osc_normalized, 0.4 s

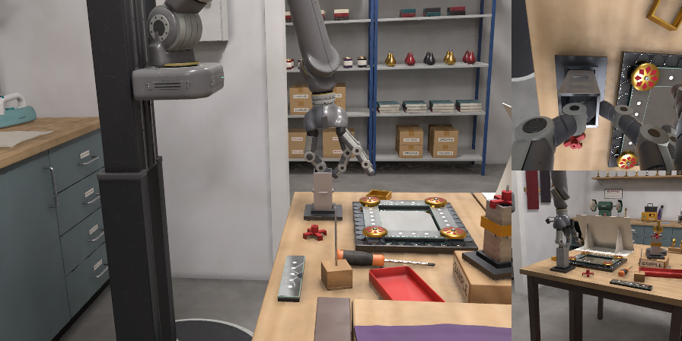R 479 -106 125, 10 -2 -99, 99 -3 10, 0, tips 0 -12 175, 30 99 175, 0 10 178, -30 99 175. Camera 454 -1508 485, -12 96 -25, 99 11 -4

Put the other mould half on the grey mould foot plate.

[0.000, 0.000, 0.000, 0.000, 0.000, 0.000, 0.86, 0.000, -0.053, 0.003, 0.000, 0.044, -0.025, 0.000, 0.053, 0.004, 0.000, 0.044, -0.025]
